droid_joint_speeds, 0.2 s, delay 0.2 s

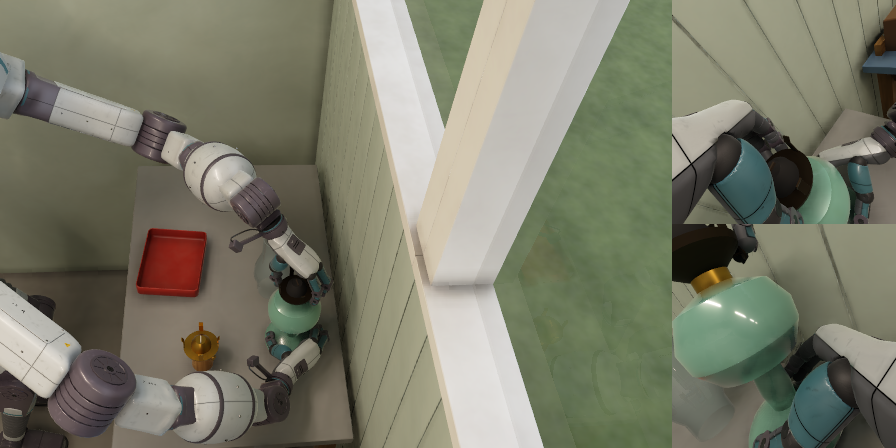R joints 94 35 -121 61 -145 -40 -73, 808 -116 771, -18 85 -49, 95 29 14, 81, tips 29 8 153, 30 104 155, 9 115 154. L joints 78 13 -54 89 34 -79 32, 808 -112 962, 1 -1 -100, -91 40 -1, 72, tips 18 -12 153, 31 -106 155, 5 -103 155. Torso joints 484. Base. Camera 716 -1026 2292, 11 64 -76, 99 -5 10

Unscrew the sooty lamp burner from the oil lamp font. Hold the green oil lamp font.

[0.02, 0.01, 0.00, 0.02, 0.00, 0.01, 0.00, 0.44, 0.000, 0.000, 0.000, 0.000, 0.000, 0.000, 0.000, 0.000, 0.000, 0.03, -0.10, -0.05, -0.01, -0.30, -0.34, 0.64, 0.52, 0.000, 0.000, 0.000, 0.000, 0.000, 0.000, 0.000, 0.000, 0.000, -0.004, 0.000, 0.000, 0.00]
